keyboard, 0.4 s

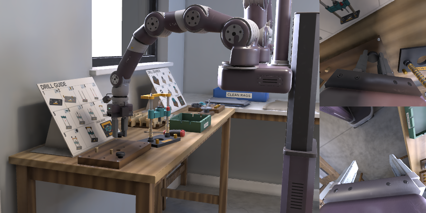R 498 102 1939, 0 100 0, -81 0 59, 94. L -156 353 1586, -1 100 0, 82 1 58, 31. Base. Camera 407, 0 15 99, 100 -2 0

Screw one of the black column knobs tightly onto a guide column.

L> d1 r6 x10
